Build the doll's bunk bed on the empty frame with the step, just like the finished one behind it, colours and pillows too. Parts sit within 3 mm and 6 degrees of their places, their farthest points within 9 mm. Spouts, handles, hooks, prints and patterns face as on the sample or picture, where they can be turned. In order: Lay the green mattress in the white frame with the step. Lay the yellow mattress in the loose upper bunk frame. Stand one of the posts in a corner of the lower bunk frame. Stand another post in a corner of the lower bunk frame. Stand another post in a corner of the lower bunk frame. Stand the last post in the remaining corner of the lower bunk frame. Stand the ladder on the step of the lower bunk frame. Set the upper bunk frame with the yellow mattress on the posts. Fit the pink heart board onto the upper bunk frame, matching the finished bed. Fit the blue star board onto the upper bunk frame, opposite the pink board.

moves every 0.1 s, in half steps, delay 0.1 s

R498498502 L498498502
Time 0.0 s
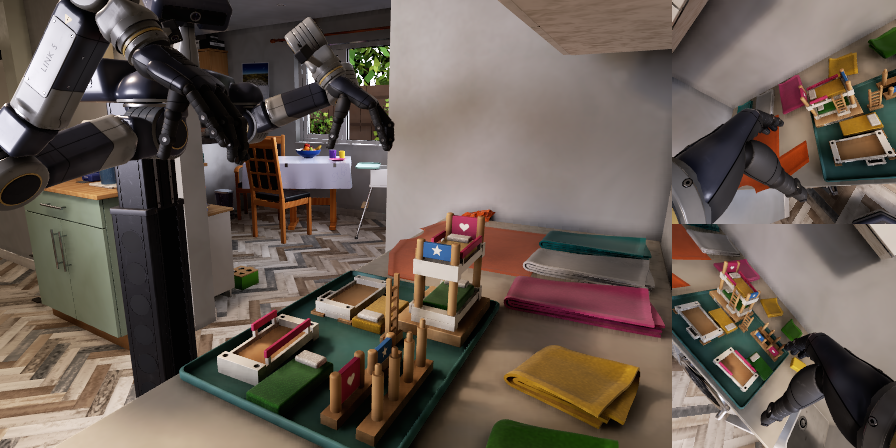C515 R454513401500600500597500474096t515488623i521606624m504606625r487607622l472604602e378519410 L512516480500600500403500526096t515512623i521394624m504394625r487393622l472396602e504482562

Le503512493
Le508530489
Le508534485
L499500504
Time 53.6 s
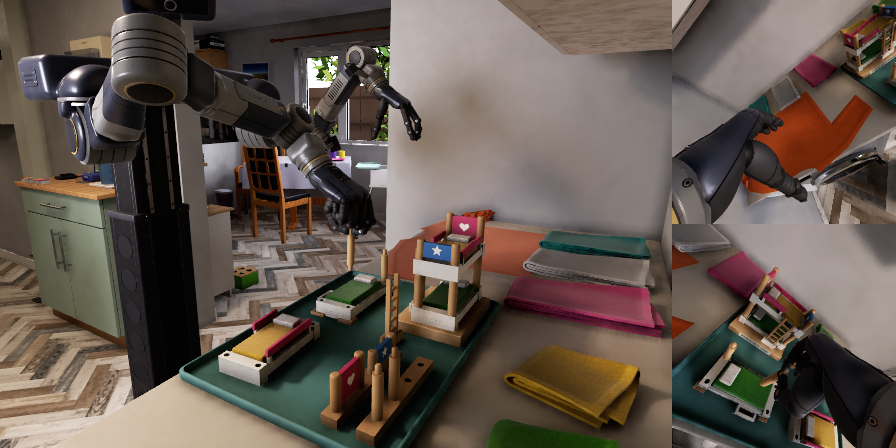C515 R507557451504600498584496445000t518536606i519554608m507544565r490542557l478541552e439483402 L540515558500600500416500555096t515512623i521394624m504394625r487393622l472396602e482520611

R524506589e565514567
R522512573500500498500
R513516546
R503520520
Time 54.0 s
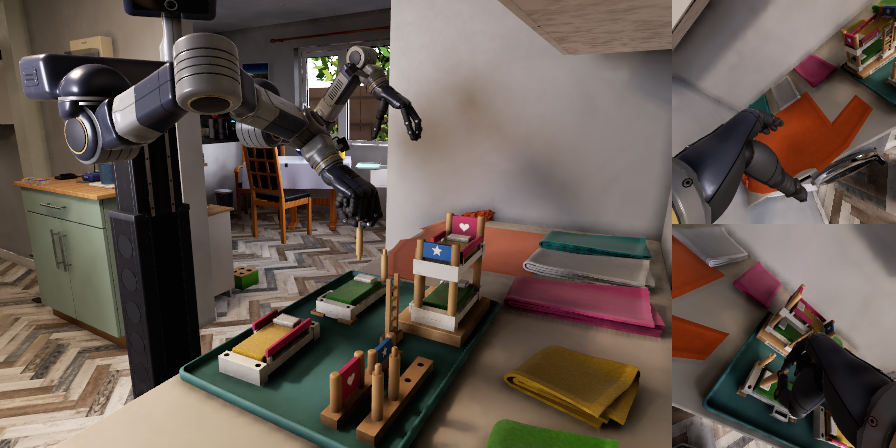C515 R513559470504600497583495445000t518536606i519554608m507544565r490542557l478541552e453487417 L541516558500600500416500555096t515512623i521394624m504394625r487393622l472396602e482519611

R499512504
hold
hold
hold
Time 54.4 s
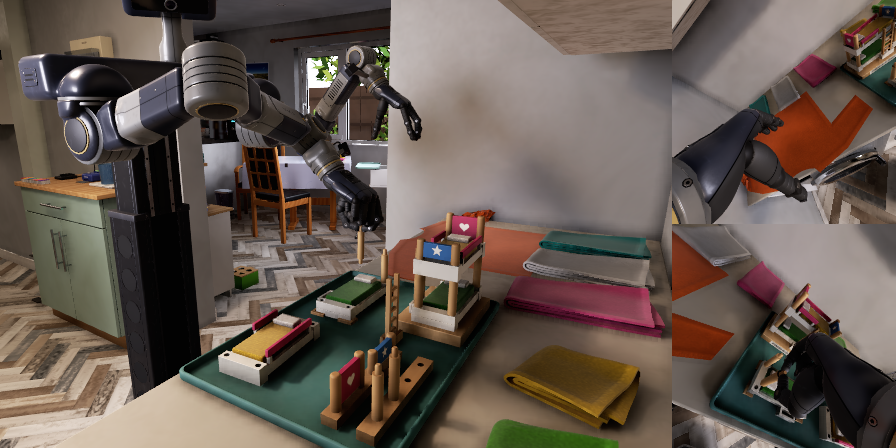C515 R513561471504600497583495445000t518536606i519554608m507544565r490542557l478541552e455489419 L540515558500600500416500555096t515512623i521394624m504394625r487393622l472396602e482519611

R496506499
R496514499
R497518496500500502500
R497520496
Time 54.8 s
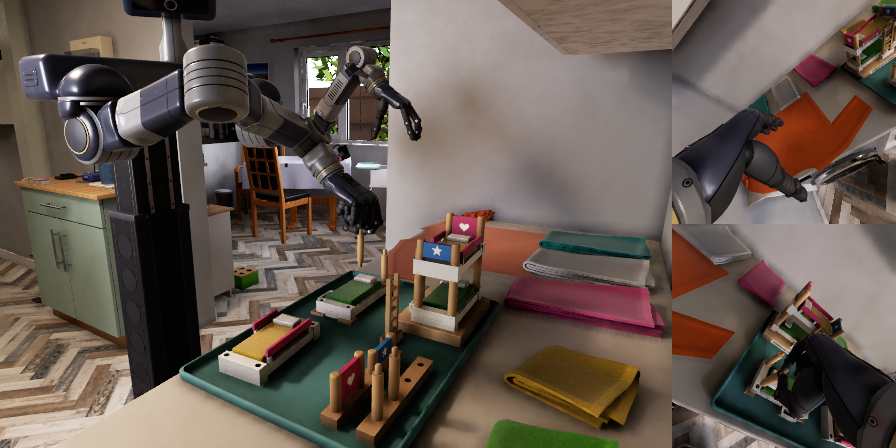C515 R513564471504600497584495445000t518536606i519554608m507544565r490542557l478541552e455490419 L540515558500600500416500555096t515512623i521394624m504394625r487393622l472396602e482519611

R498520498
R496516501e505506507
R496514501e503502504
R496514501
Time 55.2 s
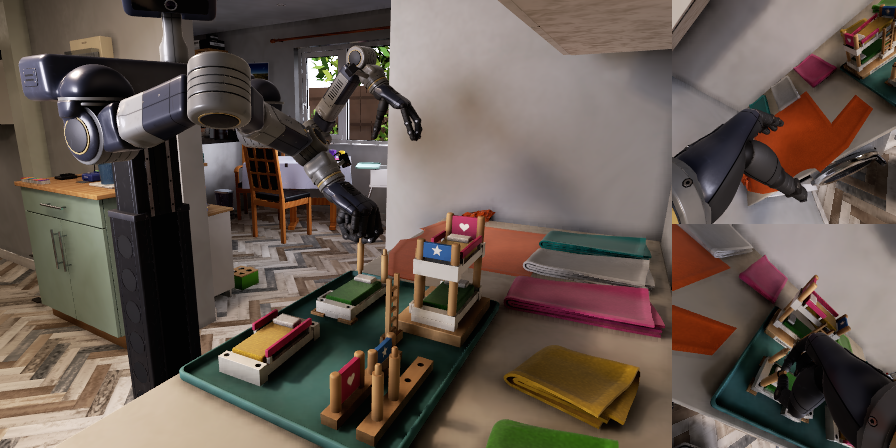C515 R513568471503600497583496445000t518536606i519554608m507544565r490542557l478541552e456492419 L541516558500600500416500555096t515512623i521394624m504394625r487393622l472396602e482520611

R498512498
R498510498
Rt501503499
hold
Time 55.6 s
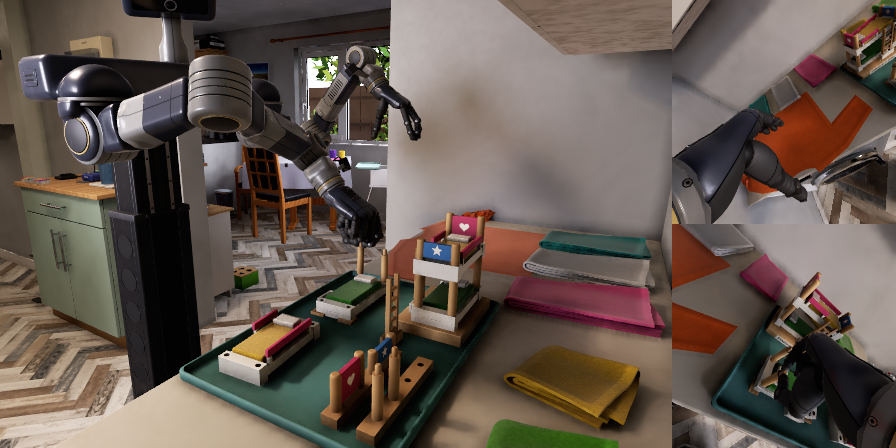C515 R513570471504600497583495445000t518536606i519554607m507544565r490542557l478541552e456493420 L540515558500600500416500555096t515512623i521394624m504394625r487393622l472396602e482519611

hold
R496512499
R496518499
R494520499
R494520499
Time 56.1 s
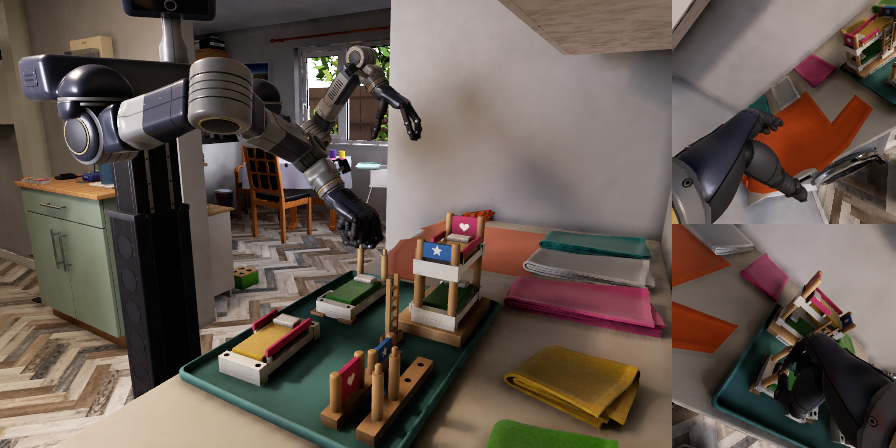C515 R513571471504600497584495445000t518536605i519554607m507544565r490542557l478541552e457494420 L540515558500600500416500555096t515512623i521394624m504394625r487393622l472396602e482520611

hold
hold
R496508499
R496500499
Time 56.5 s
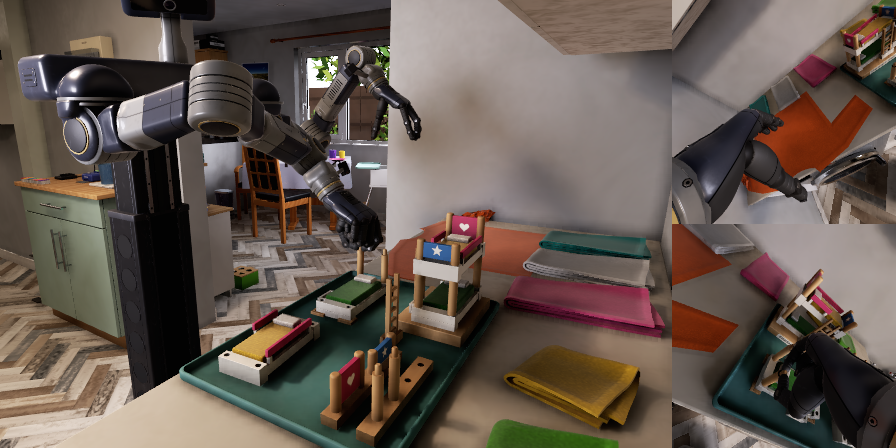C515 R513572471504600497583495445000t518536605i519554607m507544565r490542557l478541552e457495420 L540515558500600500416500555096t515512623i521394624m504394625r487393622l472396602e482520611

hold
hold
R494500501
hold
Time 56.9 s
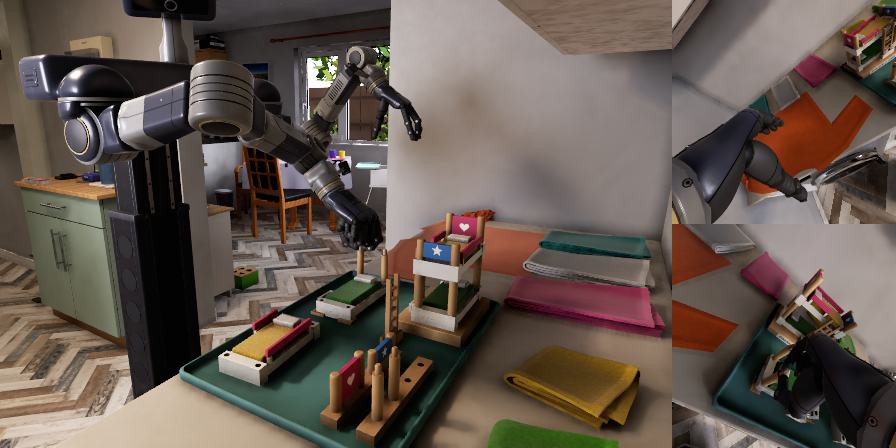C515 R513572470504600497584496445000t518535605i519554607m507544565r490542557l478541552e457495419 L541516558500600500416500555096t515512623i521394624m504394625r487393622l472396602e482520611

Rt501502500i500497499
Rt500501500i500499500
R496500499t500499500i500501500
Rt500498500i500502500
Rt500496500i500503500
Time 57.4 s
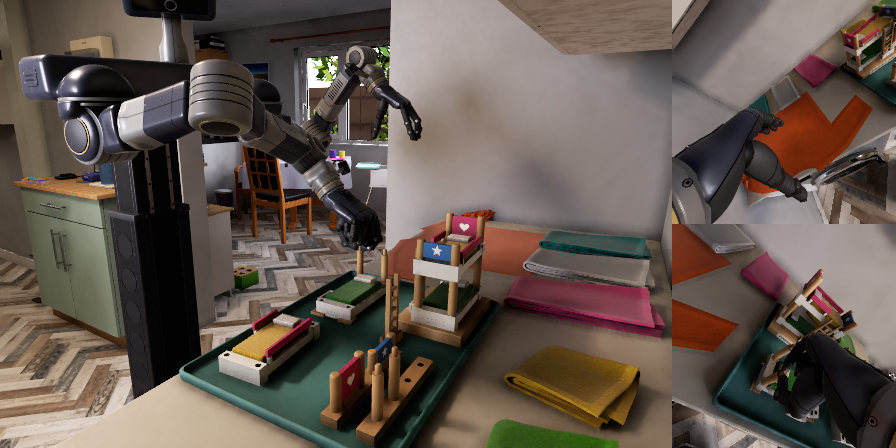C515 R513572471504600497584496445000t518534606i519555607m507544565r490542557l478541552e457495419 L540515558500600500416500555096t515512623i521394624m504394625r487393622l472396602e482519611

Rt500495500i500504500
R498496500t500494501i499509500m500499504r500498503l500499503
R498486500t500498500i498509500m500500506r500497504e498488502
R497476496t500501500i499504500m500500506r500499506e496482501
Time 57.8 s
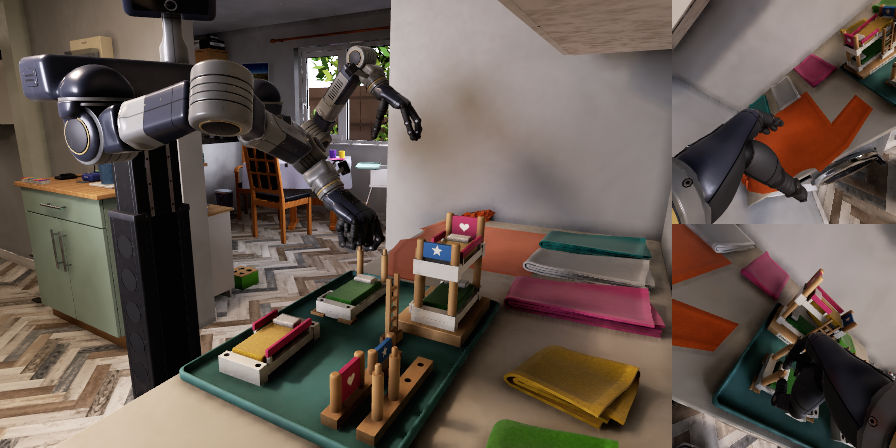C515 R513571471503600497583496445010t518528606i519562607m507544567r490541559l478540554e457495419 L541515558500600500416500555096t515512623i521394624m504394625r487393622l472396602e482520611

R497468480t500502500m499500505l500500502e485480484
R499464458r500501503e473476468
R499468429m500500502r500500502l500500502e458478450
R500474409r500500502e448482443
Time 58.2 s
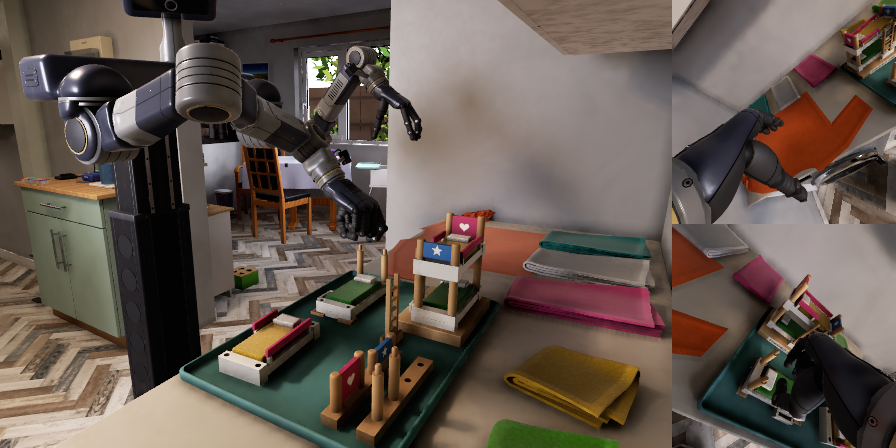C515 R513564464503600497584496445009t518530606i518564607m506543573r490541564l478540556e453490416 L540516558500600500416500555096t515512623i521394624m504394625r487393622l472396602e482520611

R502482400500500502500l500500502e444488442
R502486398e443492446
R502490398l501499502e441494451
R500492399502500500500e442498457
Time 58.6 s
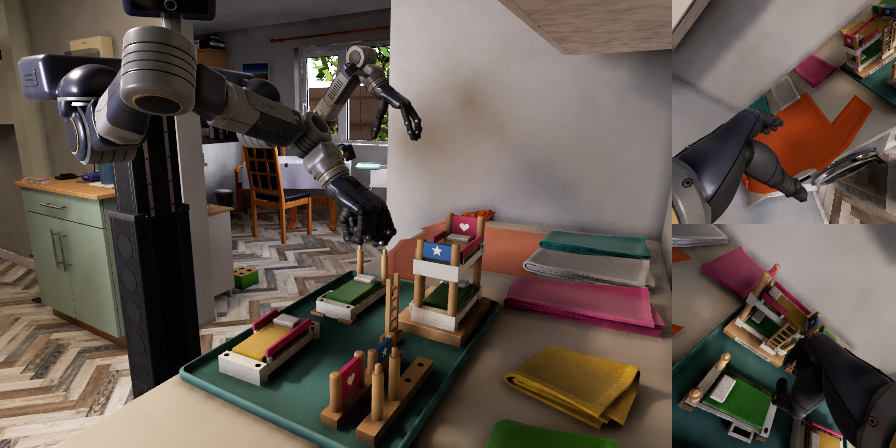C515 R514561442502600497584497445009t518530606i518564607m506544574r490540566l478540558e441487403 L540515558500600500416500555096t515512623i521394624m504394625r487393622l472396602e482519611

R500494399e445502462
R502494398500500500500e450504467
R502496398500500502500e455508473
R502498398e460510476
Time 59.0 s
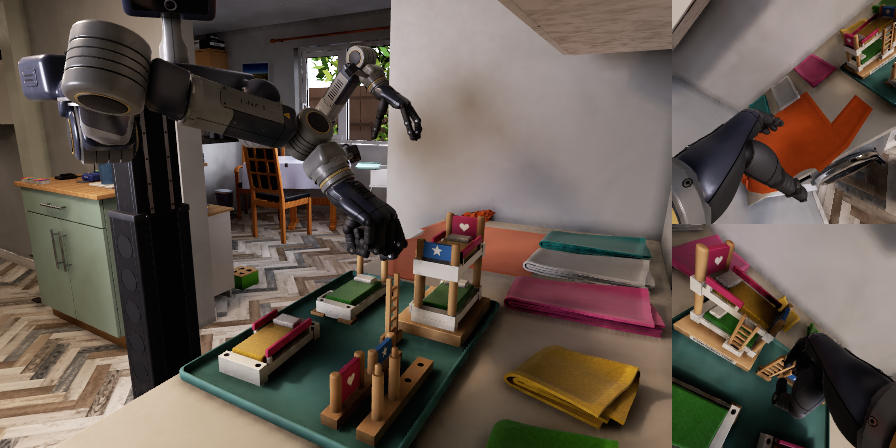C515 R515560419502600498584498445009t518530606i518564607m506544574r490540566l479539560e429487394 L540515558500600500416500555096t515512623i521394624m504394625r487393622l472396602e482520612

R502500396e462514478
R500500397500500500500e471516482
R500504399e475522484
R502510400500500500500e484528486
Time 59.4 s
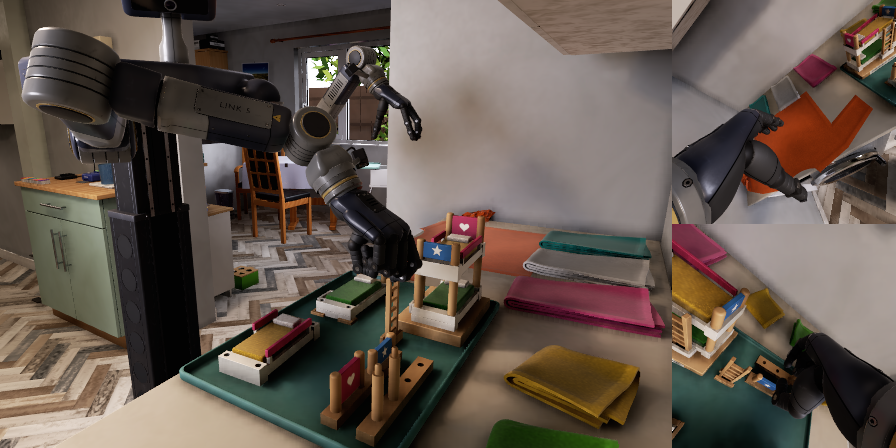C515 R516560396501600499584499445009t518530606i518564607m506544574r490540566l479539560e420489389 L540515558500600500416500555096t515512623i521394624m504394625r487393622l472396602e482520612

R502520400e492534489
R501530407500500500500e494540491
R499542431e501540494
R497550458500500500500e508538497
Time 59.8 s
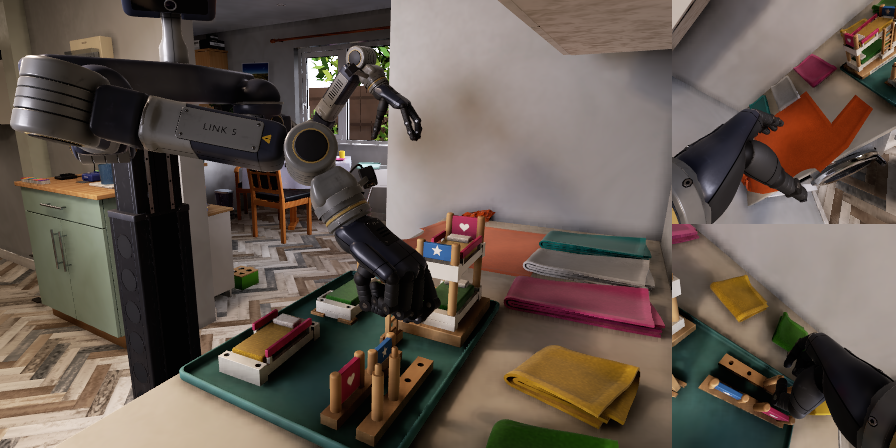C515 R517566375500600500584500445009t518530606i518564607m506544574r490540566l479539560e417497386 L540515558500600500416500555096t515512623i521394624m504394625r487393622l472396602e482520611

R497544480e506528499
R497530496
R498512502
R498502502
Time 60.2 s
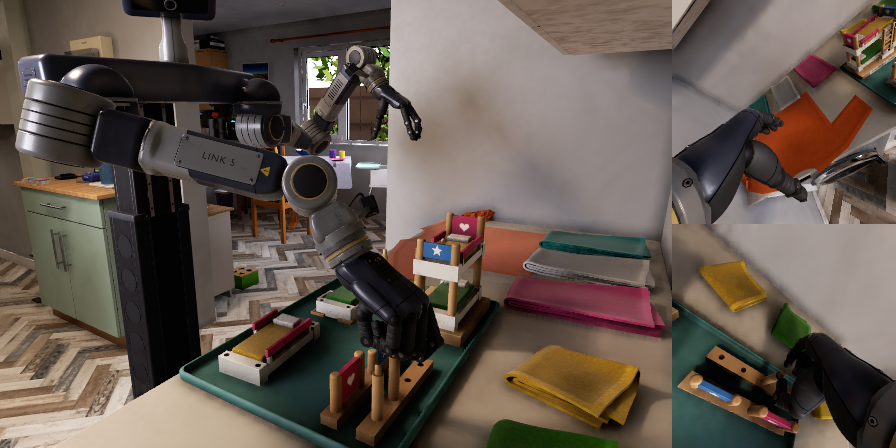C515 R517574371500600500584500445009t518530606i518564607m506544574r490540566l479539560e418503386 L540515558500600500416500555096t515512623i521394624m504394625r487393622l472396602e482520612

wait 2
Rt500504500i500496500
Rt500505500
Ri500496500
Ri501496500
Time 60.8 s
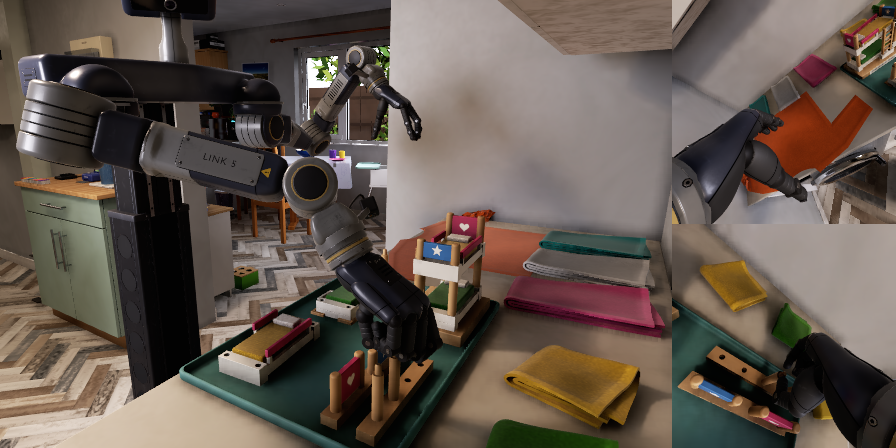C515 R518574371500600499584500445004t518533606i518561607m506544574r490540566l479539560e418503386 L540515558500600500416500555096t515512623i521394624m504394625r487393622l472396602e482520612

Rt500501500i501496500
Rt500501500i501496500
Rt500502500i500496500
Rt500498500i499500500
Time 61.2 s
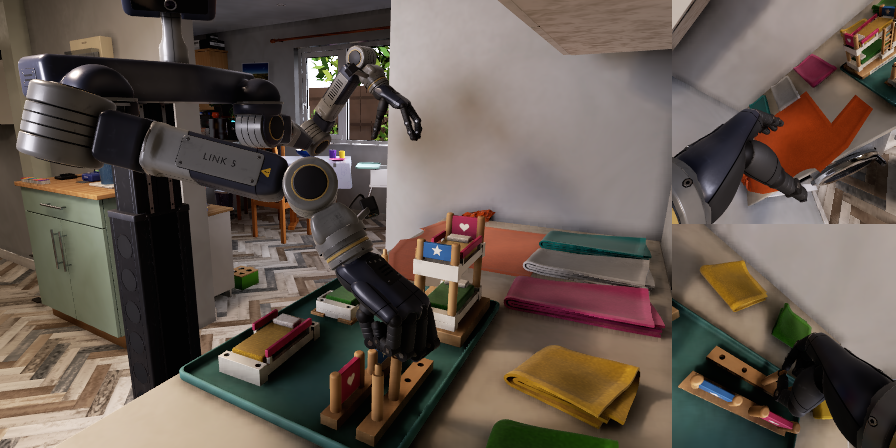C515 R518574371500600499584500445000t518535606i519557608m506544574r490540566l479539560e418503386 L540515558500600500416500555096t515512623i521394624m504394625r487393622l472396602e482520612

Rt500501499i500499499m500500499r500500499l500500499
Rt501503498i501498498m500500497r500500497l500500497
Rl501500497
Rt500503499i500497499m500500497r500500497
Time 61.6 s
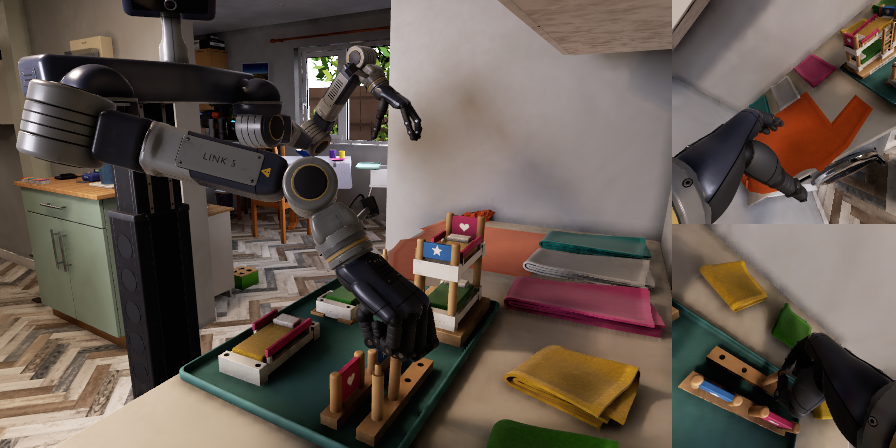C515 R518574371500600499584500445000t518536606i519556607m507544573r490540565l479539558e418503386 L540515558500600500416500555096t515512623i521394624m504394625r487393622l472396602e482520612

Rm500500497r500500497l501501497
Ri500497499m500500497
Rm500500497r499500497l500500498
Ri501497499m500500497l500501498
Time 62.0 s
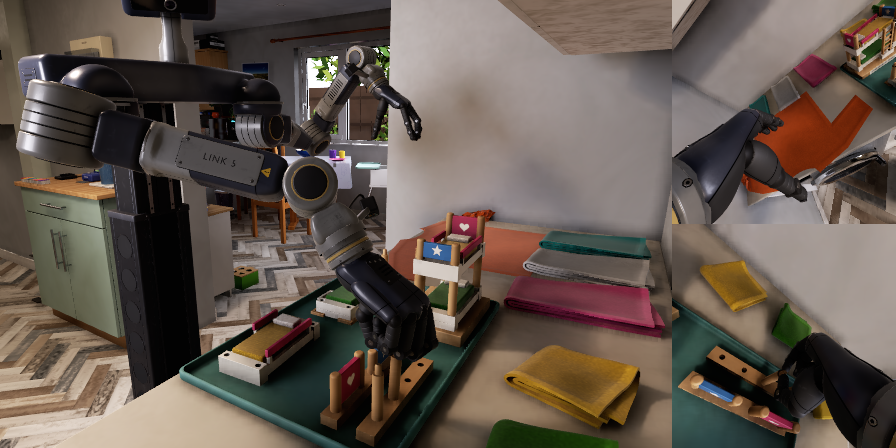C515 R518574371500600499584500445000t517536606i519555607m507544568r491540561l479540554e418503386 L540515558500600500416500555096t515512623i521394624m504394625r487393622l472396602e482520612

Rm500500497r500501498
hold
hold
Rt501504498i500496498m500501499r499501499l500501499
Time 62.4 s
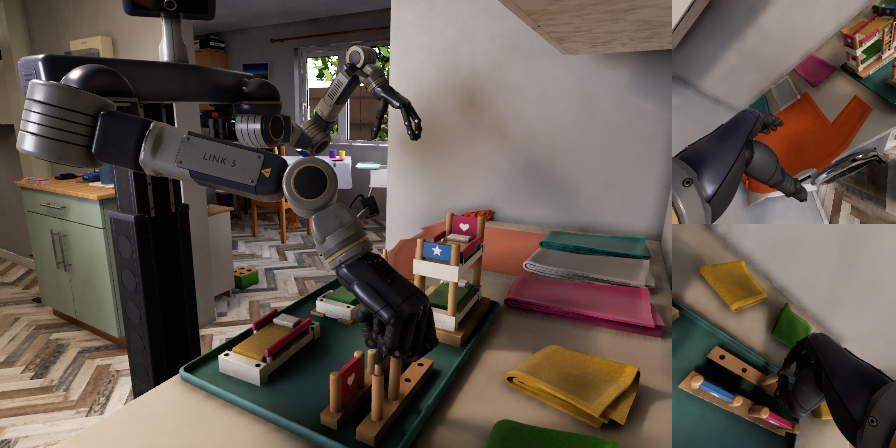C515 R518574371500600499584500445000t517536606i519555607m507544565r490541559l479541553e418503386 L540515558500600500416500555096t515512623i521394624m504394625r487393622l472396602e482520612

hold
hold
R496486501
R497470505
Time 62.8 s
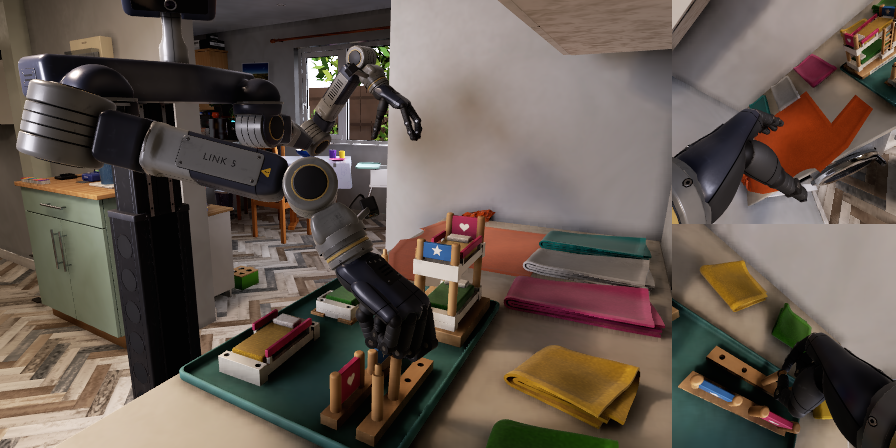C515 R518574371500600500584500445000t518536606i519555607m507545564r490542558l479542552e418503386 L540515558500600500416500555096t515512623i521394624m504394625r487393622l472396602e482520612

R493450517
R485436535e488458502
R475440561e480448503
R469454584500500498500e481450505
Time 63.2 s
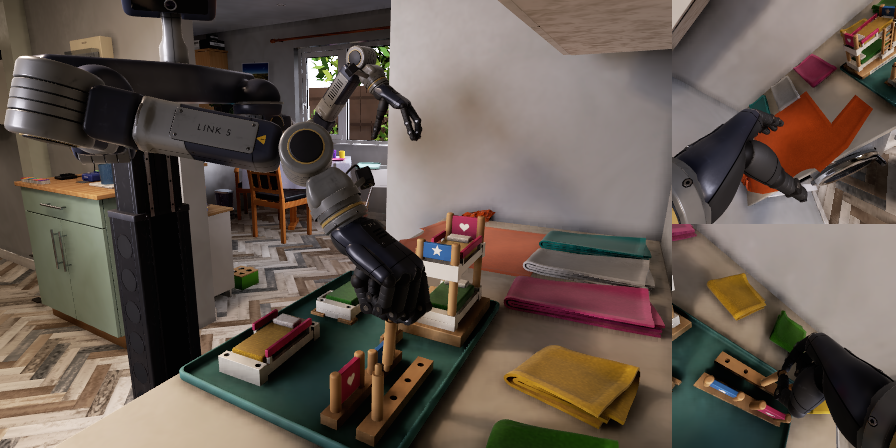C515 R516563377500600499584499445000t518536606i519555607m507545564r490542558l479542552e416497386 L540515558500600500416500555096t515512623i521394624m504394625r487393622l472396602e482520612

R464468595e480472501
R463480601500500498500e486492498
R465486601e500508498
R465490601500500500500e508514499
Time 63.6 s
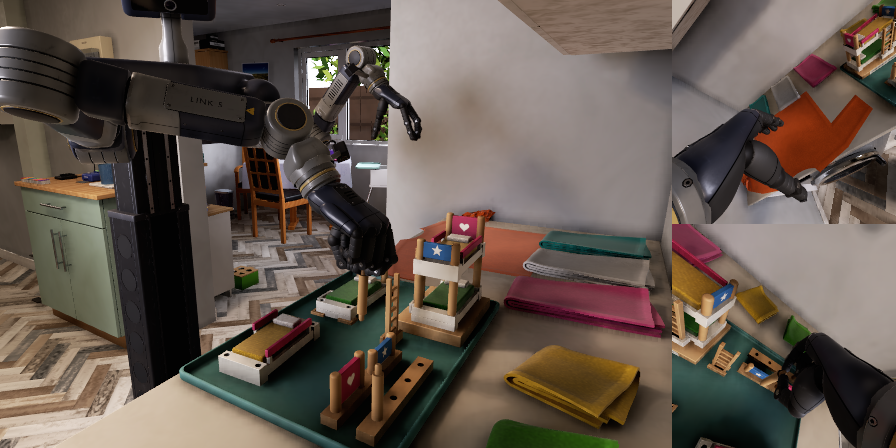C515 R508556398502600498584497445000t518536606i519555607m507545564r490542558l479542552e412490386 L540515558500600500416500555096t515512623i521394624m504394625r487393622l472396602e482520612

R464494603500500498500e515500504
R464496603
R463498601498500500500
R463504601
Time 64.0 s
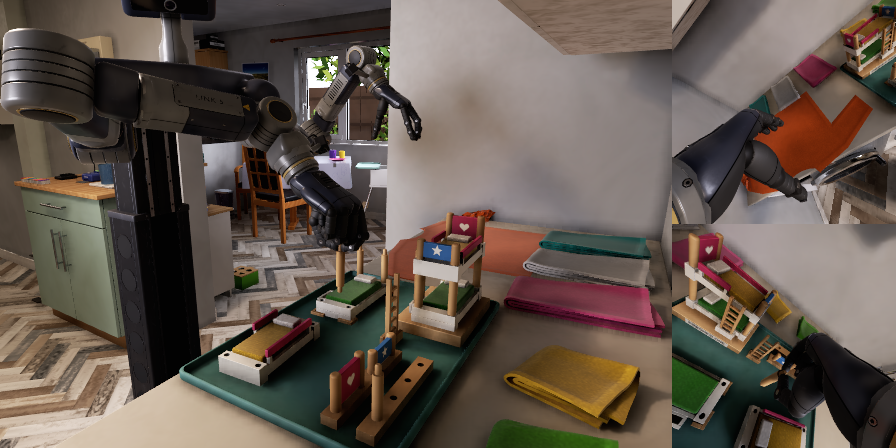C515 R500555421504600498583496445000t518536606i519555607m507545564r490542558l479542552e415490387 L540515558500600500416500555096t515512623i521394624m504394625r487393622l472396602e482520611

R468514592500500498500e552498520
R472522575e550500522
R481526546
R491524520
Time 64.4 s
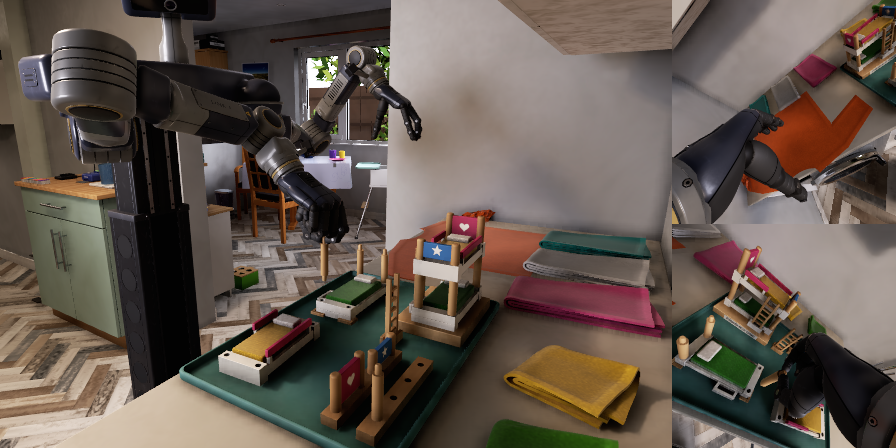C515 R494559440505600497584494445000t518536606i519555607m507545564r490542558l479542552e425489392 L541516558500600500416500555096t515512623i521394624m504394625r487393622l472396602e482520611

R495514505
hold
hold
R498500500
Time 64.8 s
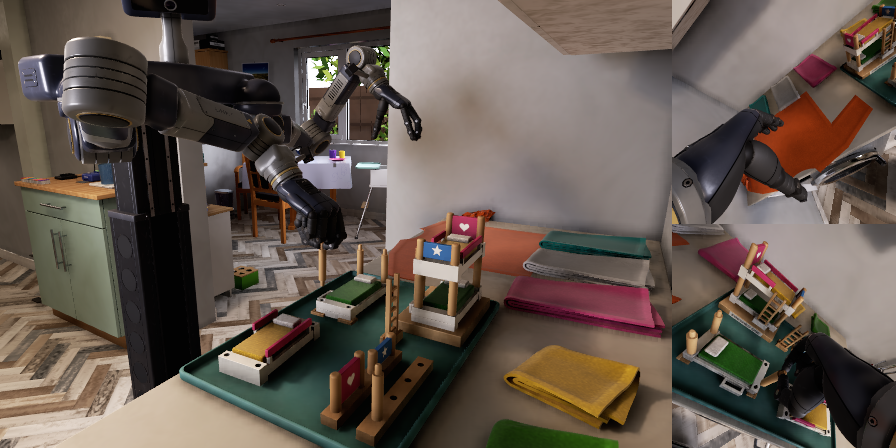C515 R493561441504600497583495445000t518536606i519555607m507545564r490542558l479542552e428491392 L540515558500600500416500555096t515512623i521394624m504394625r487393622l472396602e482520611

hold
R496506499
R496512499502500498500
R496518499
R495522497502498498500
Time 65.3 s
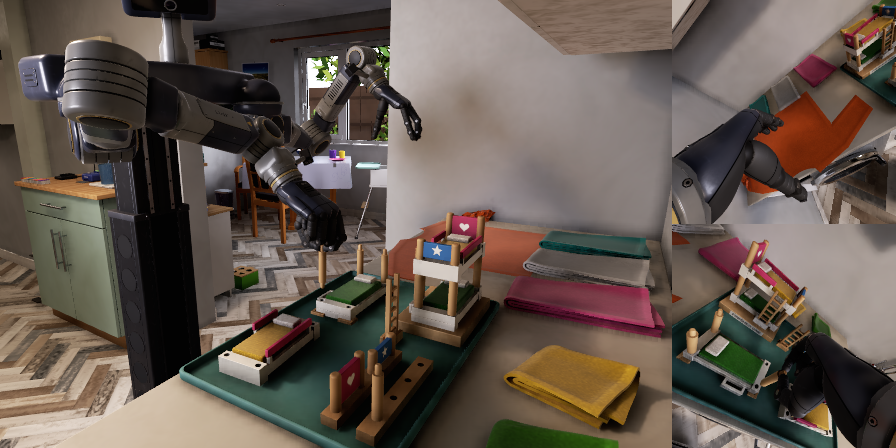C515 R493563441505600497583495445000t518536606i519555607m507545564r490542558l479542552e428492392 L541515558500600500416500555096t515512623i521394624m504394625r487393622l472396602e482520611

R496520499
R496516499500500498500
R496514501
R496514501
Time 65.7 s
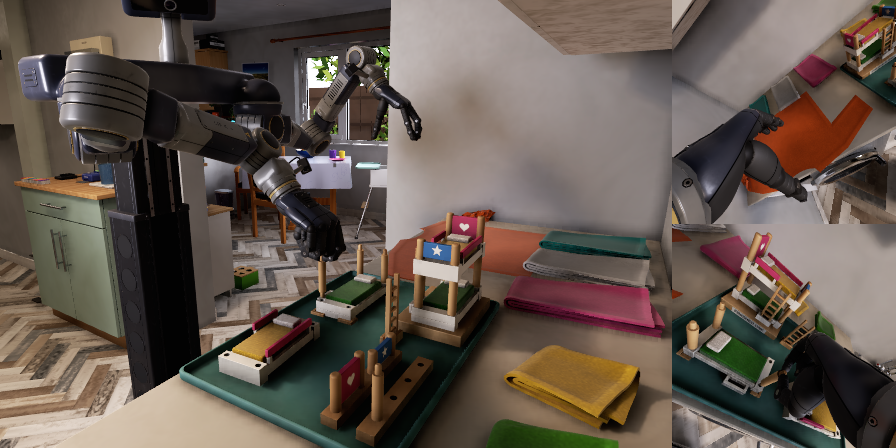C515 R493567441506600498584494446000t518536606i519555607m507545564r490542558l479542552e428496391 L540515558500600500416500555096t515512623i521394624m504394625r487393622l472396602e482520611

R498514500e507502503
R498510498
R496506499t500503500r500501499
hold
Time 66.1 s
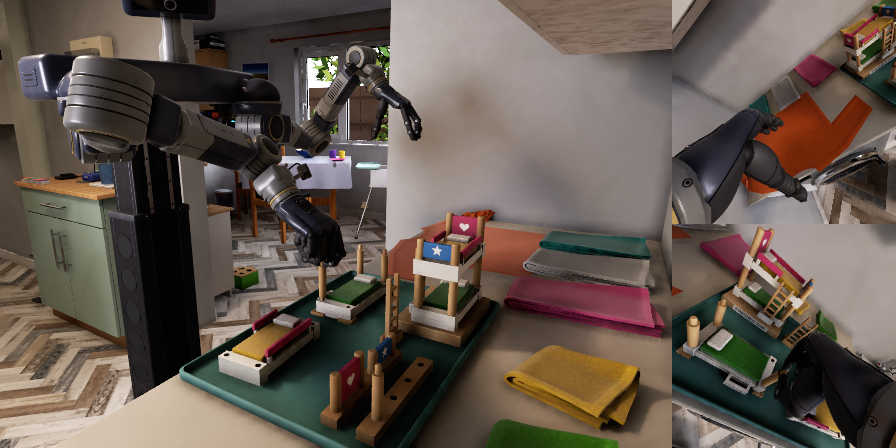C515 R493570441507600498584493446000t518537605i519555607m507545564r490542558l479542552e429496392 L540515558500600500416500555096t515512623i521394624m504394625r487393622l472396602e482520611

hold
R498504498
hold
R496510501
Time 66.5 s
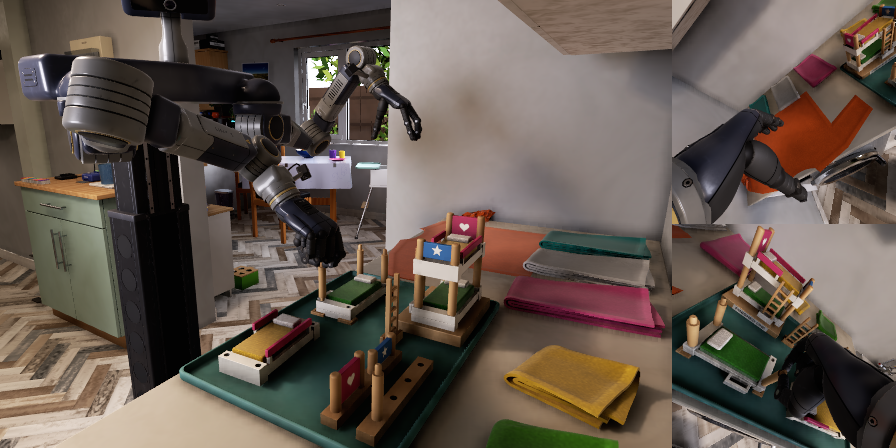C515 R493570441507600498584493446000t518537606i519555607m507545564r490543557l479542552e429497392 L540515558500600500416500555096t515512623i521394624m504394625r487393622l472396602e482520611

R496516501
R498518498
R498518498
R496514499
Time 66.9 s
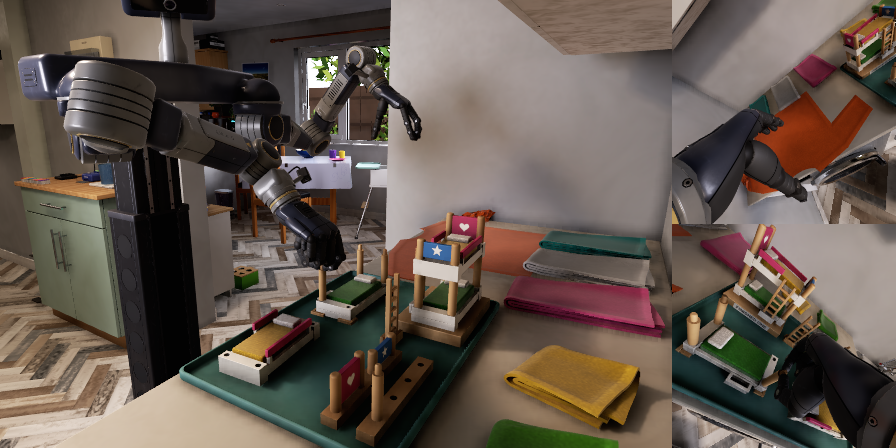C515 R493572441507600498584493446000t517537605i519555607m507545564r490543557l479542552e429498392 L540515558500600500416500555096t515512623i521394624m504394625r487393622l472396602e482520611

hold
R496506499
R496500499
R498500498
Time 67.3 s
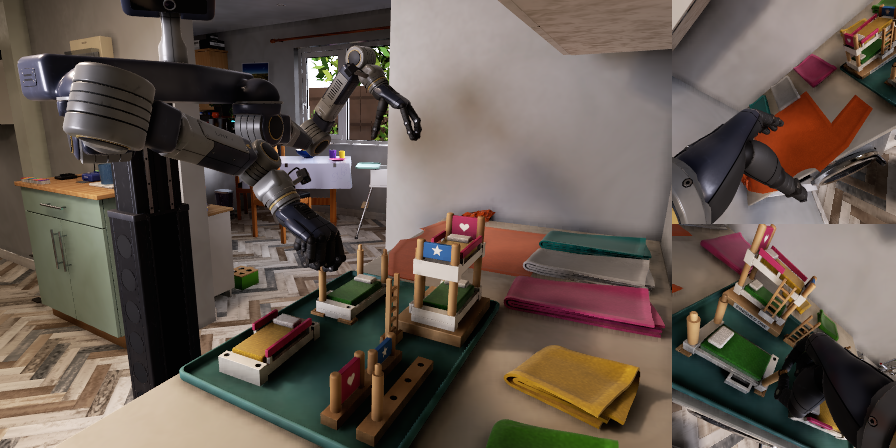C515 R493572441507600498584493446000t517537605i519555607m507545564r490543557l479542552e429498392 L540515558500600500416500555096t515512623i521394624m504394625r487393622l472396602e482520611

hold
hold
hold
R496500501t500502500i500497499
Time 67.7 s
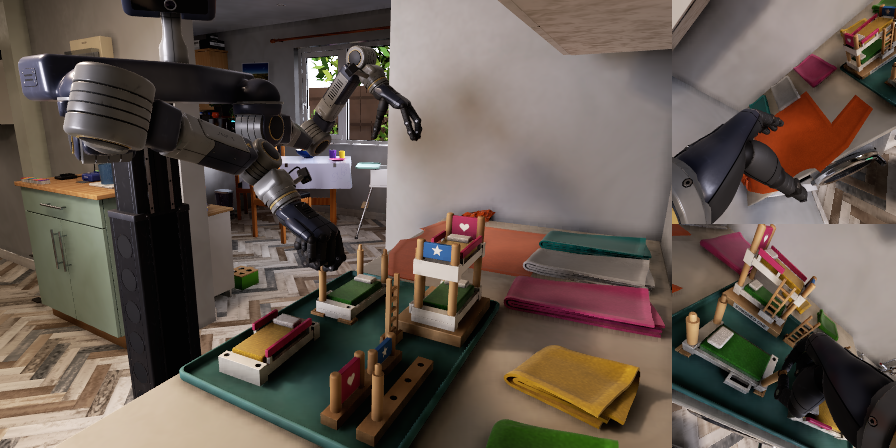C515 R493572441506600498584493446000t517537606i519555607m507545564r490543557l479542552e429498392 L540515558500600500416500555096t515512623i521394624m504394625r487393622l472396602e482520611

Rt500501500i500499500
Rt500499500i500501500
Rt500498500i500502500
Rt500496501i499503499
R498498500t500495501i499504499
R498486500t500493501i499506500m500499504r500500503l500500502
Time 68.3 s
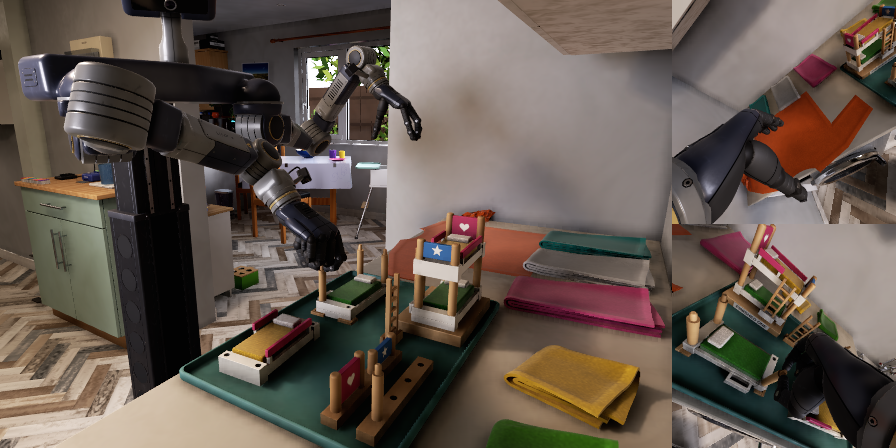C515 R493572441506600498584494446002t517534606i518558607m507545564r490543557l479542552e429498392 L540515558500600500416500555096t515512623i521394624m504394625r487393622l472396602e482520611

R497476496t500493501m500499507r500500504l500500503
R500472478t500499500m500499507r500500504l500499504e479476495
R507472454m500500505r500498505
R514482425500500502500m500500503l501497504
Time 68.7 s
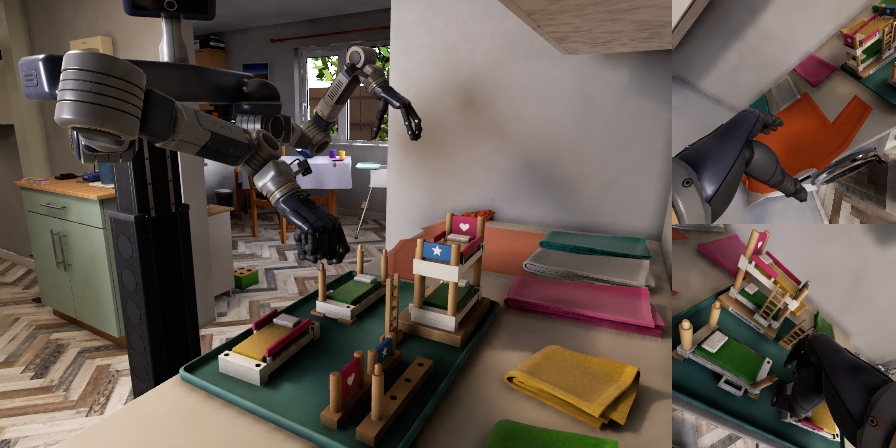C515 R494567438506600498584494446010t517529607i518563607m507543571r490542562l478541555e427495391 L541516558500600500416500555096t515512623i521394624m504394625r487393622l472396602e482520611

R519494406r500498503l501498503
R520500398502500502500m500500501r500500502e442494481
R520500396r500500501l500500501
R520500396500500502500
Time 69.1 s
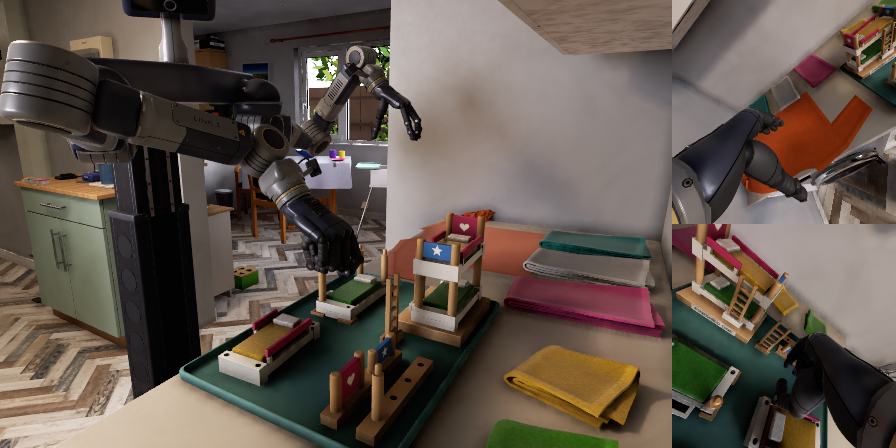C515 R499566417504600499584496446009t517530607i518563607m507543573r490540566l479539559e415493386 L540515558500600500416500555096t515512623i521394624m504394625r487393622l472396602e482520611

R520502396e472506492
R522502395500500502500e483506495
R520502396m499500501e491514495
R520502396500500502500e497518496
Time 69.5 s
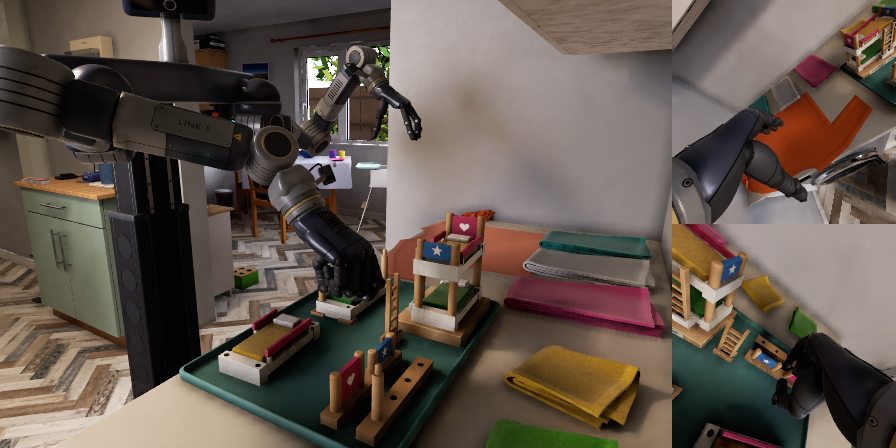C515 R504566394502600500584498446009t517530607i518563607m507543574r490540566l478539559e408494384 L540515558500600500416500555096t515512623i521394624m504394625r487393622l472396602e482520611

R520500398500500502500e506524497
R520502400500500502500e512528498
R519508406e520528501
R513518427
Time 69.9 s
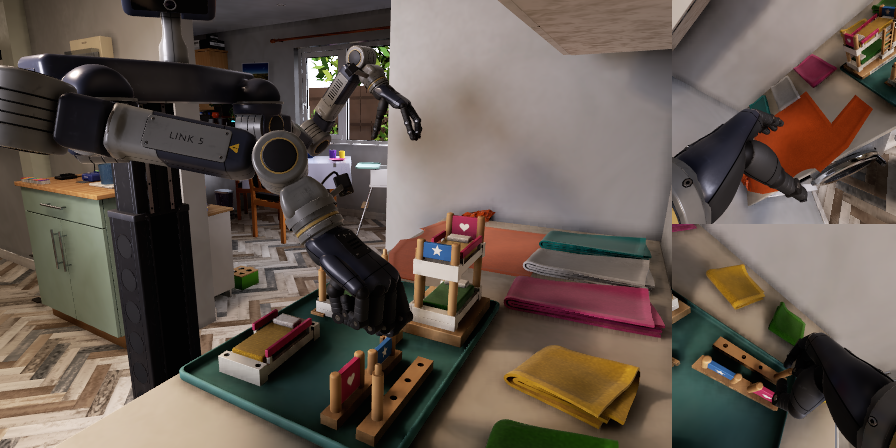C515 R509567371500600501584500446009t517530607i518563607m506543574r490540566l478539559e409499384 L540515558500600500416500555096t515512623i521394624m504394625r487393622l472396602e482520611

R509526454
R503530479
R499526494
R498514500
